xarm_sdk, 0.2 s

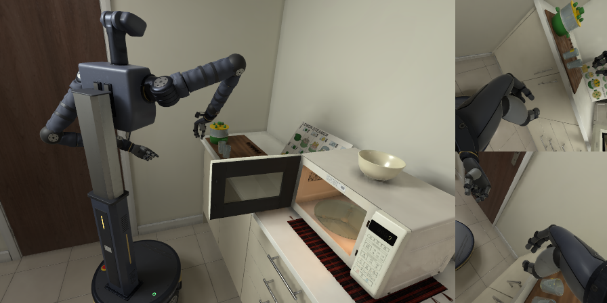R 409 -195 173, 0 -1 -100, 36 93 -1, 23, tips 14 28 124, 24 66 125, 6 66 125, -10 41 66, -22 39 60. L 238 10 62, -1 -98 -18, -84 -9 53, 10, tips 15 -30 124, 15 -64 125, 6 -44 74, -10 -40 66, -22 -39 59. Base. Camera -770 -879 701, 84 35 -41, 41 -91 6
right.set_servo_cartesian([409.0, -195.2, 172.6, -179.6, 0.0, 158.9])
right.set_gripper_position(206)
right.move_thumb(14.5, 27.5, 123.8)
right.move_index(23.8, 65.9, 125.1)
right.move_middle(6.2, 65.7, 124.7)
right.move_ring(-9.8, 40.7, 65.8)
right.move_little(-21.5, 39.3, 59.9)
left.set_servo_cartesian([238.4, 9.9, 61.8, 109.0, -55.9, -16.6])
left.set_gripper_position(85)
left.move_thumb(15.0, -29.5, 124.3)
left.move_index(15.3, -64.2, 125.4)
left.move_middle(5.8, -43.9, 74.0)
left.move_ring(-9.9, -40.0, 66.0)
left.move_little(-21.7, -39.2, 59.3)
base.move(0.0, 0.0, 0.0)

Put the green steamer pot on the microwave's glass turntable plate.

right.set_servo_cartesian([409.8, -197.9, 171.5, -179.7, -0.2, 158.9])
right.move_thumb(14.5, 26.8, 123.8)
right.move_middle(6.1, 65.3, 124.6)
right.move_ring(-9.9, 40.7, 65.3)
right.move_little(-21.3, 39.3, 59.9)
left.set_servo_cartesian([240.3, 7.8, 61.7, 109.1, -55.7, -16.7])
left.move_thumb(14.8, -28.8, 125.0)
left.move_index(15.1, -64.2, 124.6)
left.move_middle(5.7, -43.8, 74.0)
left.move_ring(-10.0, -40.0, 65.3)
left.move_little(-21.3, -38.4, 59.3)
base.move(35.5, -1.5, -5.3)
